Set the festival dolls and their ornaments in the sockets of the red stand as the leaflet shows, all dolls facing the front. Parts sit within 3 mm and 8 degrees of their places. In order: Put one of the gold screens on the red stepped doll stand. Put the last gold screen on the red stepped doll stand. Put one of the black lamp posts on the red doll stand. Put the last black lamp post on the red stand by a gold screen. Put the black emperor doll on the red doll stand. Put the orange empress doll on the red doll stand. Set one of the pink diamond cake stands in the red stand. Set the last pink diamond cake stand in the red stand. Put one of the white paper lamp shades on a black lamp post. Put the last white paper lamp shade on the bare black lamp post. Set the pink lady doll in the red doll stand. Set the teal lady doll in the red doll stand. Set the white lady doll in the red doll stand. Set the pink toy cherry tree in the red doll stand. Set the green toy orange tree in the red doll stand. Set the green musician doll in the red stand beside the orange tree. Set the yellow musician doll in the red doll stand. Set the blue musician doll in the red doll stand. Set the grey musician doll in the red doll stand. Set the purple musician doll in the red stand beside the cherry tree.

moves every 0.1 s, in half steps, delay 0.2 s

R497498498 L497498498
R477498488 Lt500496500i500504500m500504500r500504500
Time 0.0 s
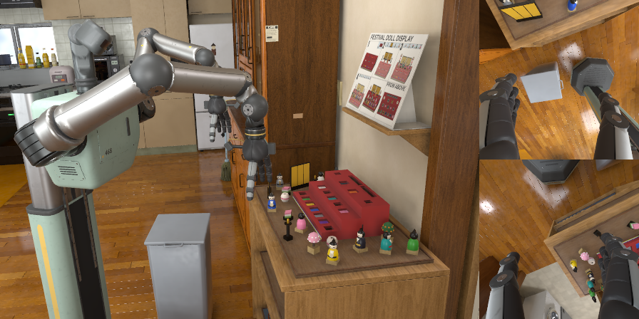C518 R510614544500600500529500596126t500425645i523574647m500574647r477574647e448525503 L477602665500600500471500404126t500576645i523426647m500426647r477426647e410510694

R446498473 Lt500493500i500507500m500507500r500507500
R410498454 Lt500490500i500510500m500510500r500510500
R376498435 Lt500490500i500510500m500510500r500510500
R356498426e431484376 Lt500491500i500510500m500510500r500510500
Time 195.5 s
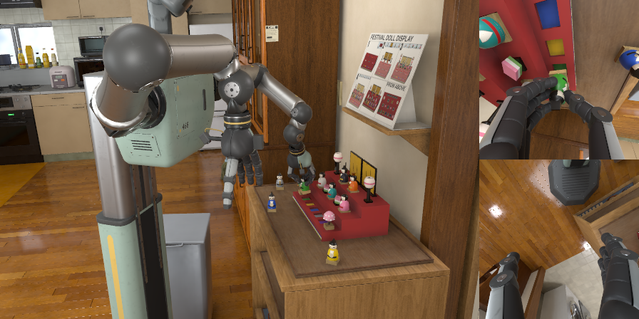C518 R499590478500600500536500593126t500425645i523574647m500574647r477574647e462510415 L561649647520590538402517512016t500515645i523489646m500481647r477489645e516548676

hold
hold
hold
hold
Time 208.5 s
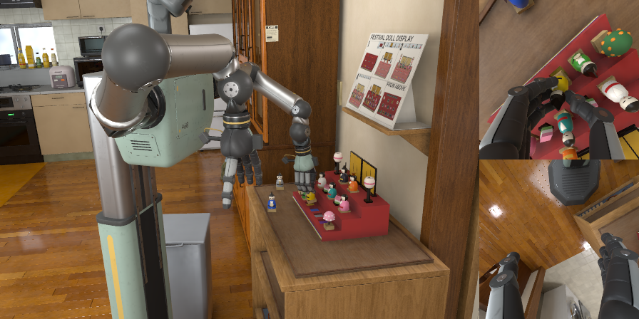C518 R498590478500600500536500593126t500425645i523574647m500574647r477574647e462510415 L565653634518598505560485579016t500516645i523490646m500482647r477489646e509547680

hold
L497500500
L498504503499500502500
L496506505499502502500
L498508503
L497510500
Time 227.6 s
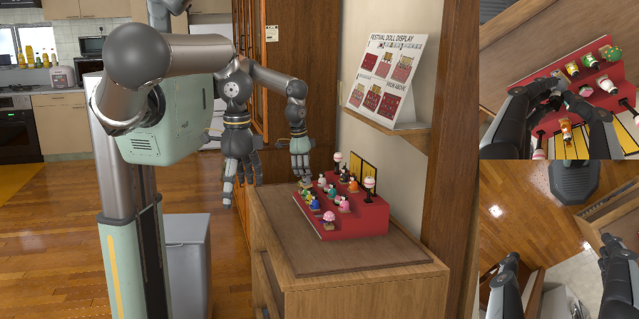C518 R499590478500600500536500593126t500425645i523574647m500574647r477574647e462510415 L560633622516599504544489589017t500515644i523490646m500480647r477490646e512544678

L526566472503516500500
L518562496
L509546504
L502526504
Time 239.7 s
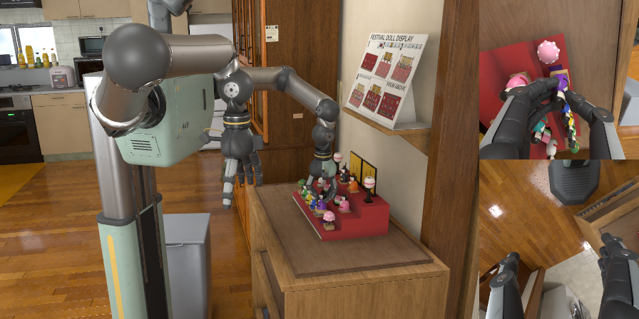C518 R499590477500600500536500593126t500425645i523574647m500574647r477574647e462510415 L571648598501600506401500515016t500516645i523491646m500482647r477490646e542550654

hold
hold
hold
hold
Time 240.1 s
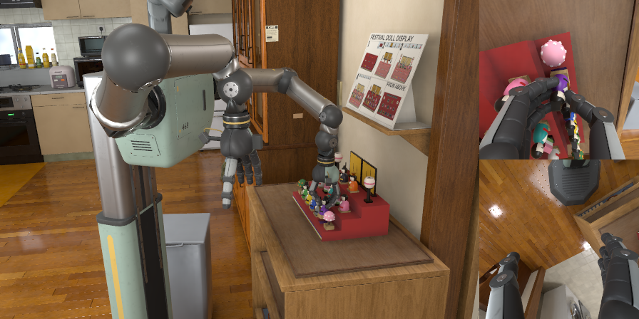C518 R498590478500600500536500593126t500425645i523574647m500574647r477574647e462510415 L573652598501600506401500515016t500516645i523491646m500482647r477490646e543551653

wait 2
L497500500
L497506500500502503500
L498508499
L498510499500502503500
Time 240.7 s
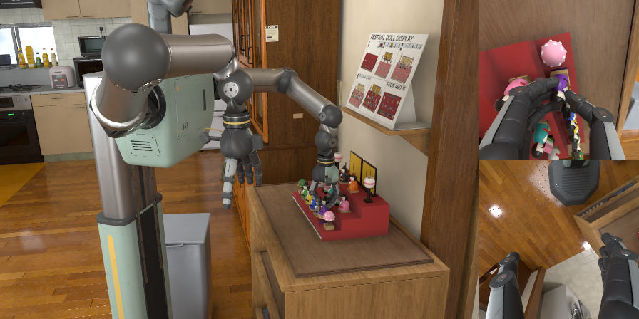C518 R498590478500600500536500593126t500425645i523574647m500574647r477574647e462510415 L573652598501600506401500515016t500516645i523491646m500482647r477490646e542551654

L497510500
L499508502500500500500
L502502504
L503498507
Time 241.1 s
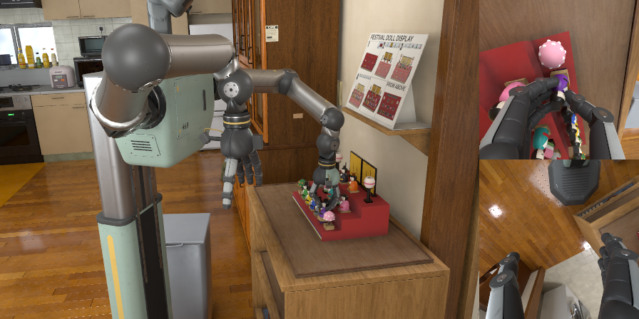C518 R498590478500600500536500593126t500425645i523574647m500574647r477574647e462510415 L573655598499600506401498517016t500516645i523491646m500482647r477490646e543552652

L503498507
L500500503502500497500
L498502496507500493500
L494504491513500489500
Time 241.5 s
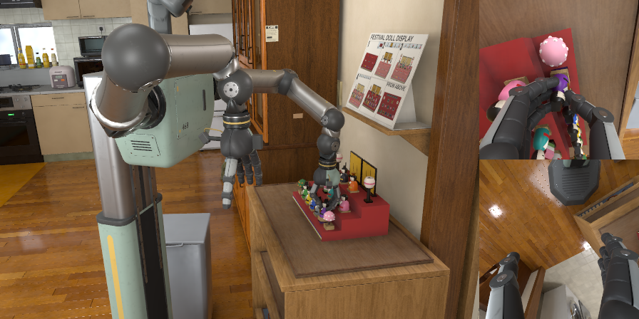C518 R498590478500600500536500593126t500425645i523574647m500574647r477574647e462510415 L573655599499600506401498517016t500516645i523491646m500482647r477490646e543552653

L491504491514500491500
L490504490514500491500
L491504491513500489500e522498466
L491504491513500489500e523496465
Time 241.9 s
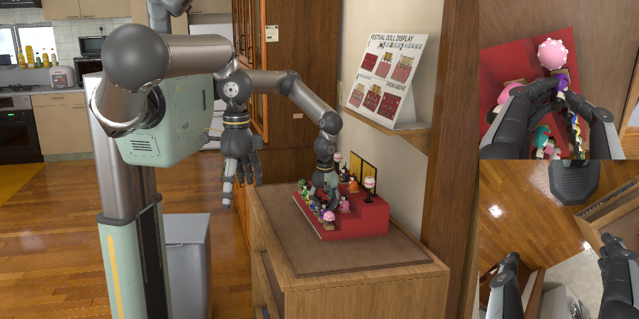C518 R498590478500600500536500593126t500425645i523574647m500574647r477574647e462510415 L573656598505599514401502517016t500517645i523491646m500482647r477490646e546553649

L491504491511500491500e523498462
L495502494509500494500e518498468
L498500499
hold
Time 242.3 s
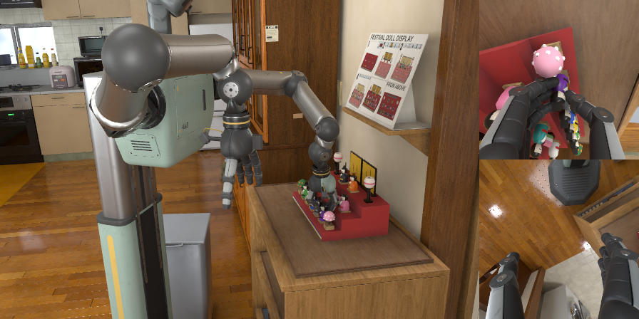C518 R498590478500600500536500593126t500425645i523574647m500574647r477574647e462510415 L571658596512597523402508517016t500516645i523491646m500483647r477490646e550553642

hold
hold
Lt500498499m500504499
L497498500t500501500m500500501e504494495
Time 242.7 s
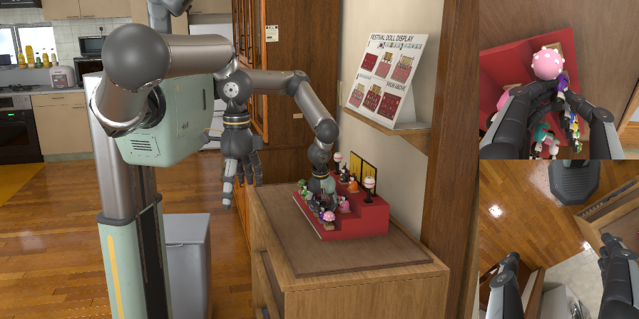C518 R498590478500600500536500593126t500425645i523574647m500574647r477574647e462510415 L571658596513596525402509517016t500516645i523491646m500482647r477490646e551553640

Li500499500m500499500r500499500e505490494
Lt500501500
Lt500501500i500498500m500499499r500498500
L498496499t500502500i500497500m500498500r500497500
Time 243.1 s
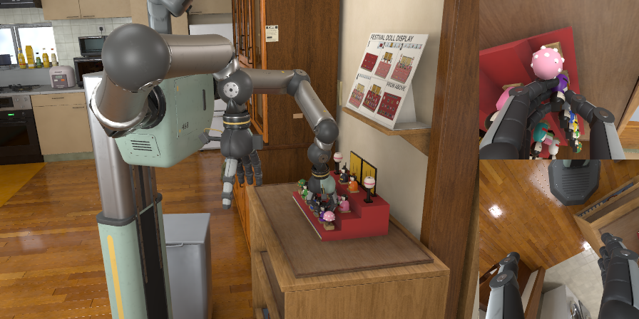C518 R498590478500600500536500593126t500425645i523574647m500574647r477574647e462510415 L571658596513596525402509517018t500517645i523491646m500481648r477489646e551552640

L498482499t500506500i500493500m500495500r500493500e503484500
L496462495498500499500t500506500i500489501m500494500r500491501e504466498
L482432484493500503500m500496500r500492501e504438501
L466412475488500506500i500494501m500499500e493428513
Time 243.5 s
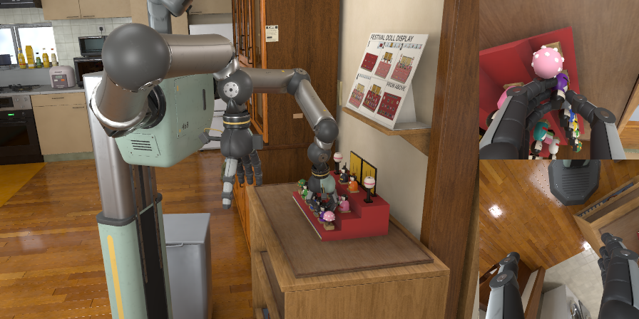C518 R498590478500600500536500593126t500425645i523574647m500574647r477574647e462510415 L571656596513596524402509517023t500520645i523487646m500479647r477486646e551550639

L445420463480500510500i500497500m500501499e481452533
L430446454472500514500m500502500r500498500e475482538
L436484459474500516500m500502500
L452514470479498512500
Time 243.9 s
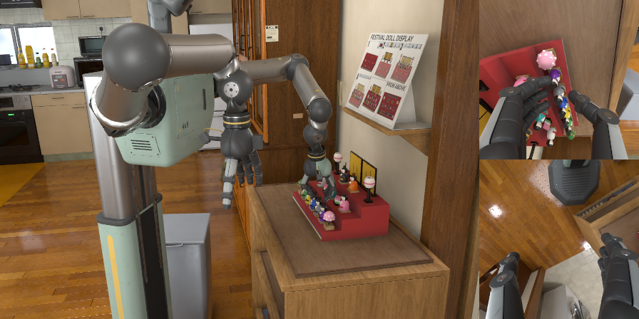C518 R498590477500600500536500593126t500425645i523574647m500574647r477574647e462510415 L564640590509598515402507517030t500524645i523478647m500476647r477479646e549537644

L473528483488498506500
L489526495496500502500
hold
L497502500
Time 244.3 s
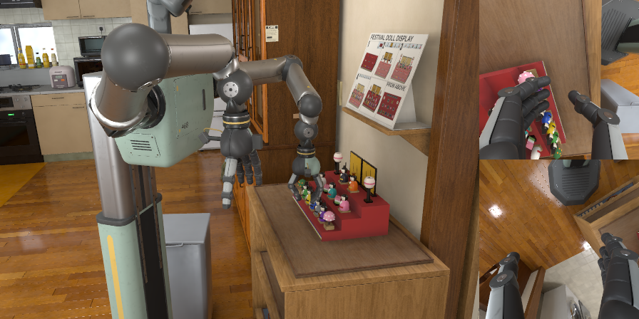C518 R498590478500600500536500593126t500425645i523574647m500574647r477574647e462510415 L553641583501600500401501516029t500524645i523478646m500477647r477477646e546540649

hold
hold
hold
hold
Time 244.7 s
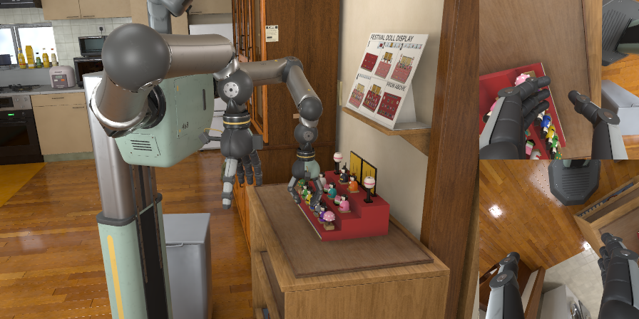C518 R498590478500600500536500593126t500425645i523574647m500574647r477574647e462510415 L553643583501600500401501516029t500524645i523478646m500477647r477477646e546541649

hold
hold
hold
hold
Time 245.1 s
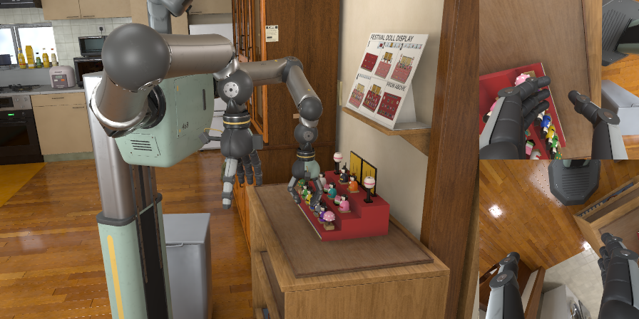C518 R498590478500600500536500593126t500425645i523574647m500574647r477574647e462510415 L553643583501600500401501516029t500524645i523478646m500477647r477477646e546541649

hold
hold
hold
hold
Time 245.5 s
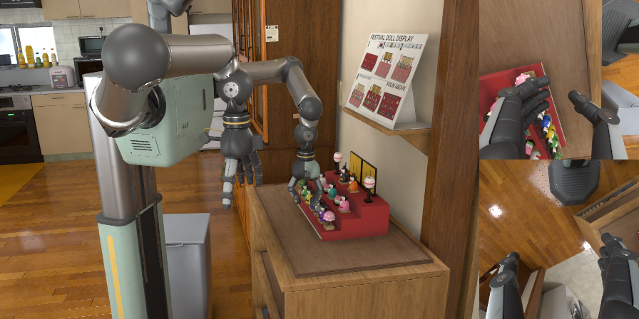C518 R498590478500600500536500593126t500425645i523574647m500574647r477574647e462510415 L553643583501600500401501516029t500524645i523478646m500477647r477477646e546541649

done
